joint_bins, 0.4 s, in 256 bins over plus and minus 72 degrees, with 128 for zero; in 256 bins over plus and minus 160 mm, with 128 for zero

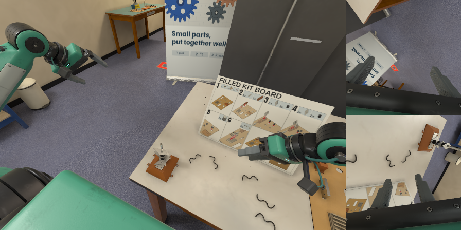R joints 95 53 -101 129 -86 44 -128, 458 -75 966, 8 62 -78, -39 74 55, 46. L joints -15 72 46 118 80 -85 62, 490 550 1096, 65 -6 -76, -54 67 -51, 110. Torso joints 594. Base. Camera 128 35 1389, 65 30 -70, 42 -91 0

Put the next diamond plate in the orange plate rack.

128 99 128 128 107 121 109 106 129 129 129 128 129 127 128 255 123 128 128 128
